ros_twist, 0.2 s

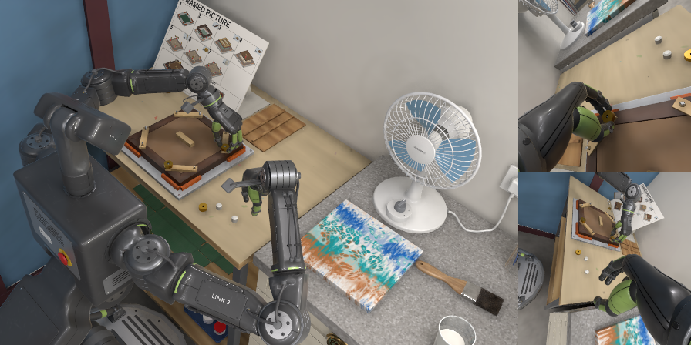R 332 -238 196, 0 0 -100, 49 87 0, 31, tips 15 24 124, 23 70 125, 6 70 125, -10 41 66, -21 39 59. L 534 65 61, -1 1 -100, -34 94 1, 17, tips 15 -29 124, 24 -62 126, 6 -61 124, -9 -40 59, -21 -40 53. Base. Camera -358 -825 1191, 55 46 -70, 70 -71 8

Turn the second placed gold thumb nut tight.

right_twist: {linear: {x: 0.000, y: 0.000, z: 0.000}, angular: {x: 0.00, y: 0.00, z: 0.00}}
right_gripper: {position: 0.031}
right_thumb: {thumb_x: 0.000, thumb_y: 0.000, thumb_z: 0.000}
right_index: {index_x: 0.000, index_y: 0.000, index_z: 0.000}
right_middle: {middle_x: 0.000, middle_y: 0.000, middle_z: 0.000}
right_ring: {ring_x: 0.000, ring_y: 0.000, ring_z: 0.000}
right_little: {little_x: 0.000, little_y: 0.000, little_z: 0.000}
left_twist: {linear: {x: 0.002, y: 0.002, z: 0.000}, angular: {x: -0.02, y: 0.02, z: -1.87}}
left_gripper: {position: 0.002}
left_thumb: {thumb_x: 0.000, thumb_y: 0.000, thumb_z: 0.000}
left_index: {index_x: 0.000, index_y: 0.000, index_z: 0.000}
left_middle: {middle_x: 0.000, middle_y: 0.000, middle_z: 0.000}
left_ring: {ring_x: 0.000, ring_y: 0.000, ring_z: 0.000}
left_little: {little_x: 0.000, little_y: 0.000, little_z: 0.000}
cmd_vel: {linear: {x: 0.000, y: 0.000}, angular: {z: 0.00}}
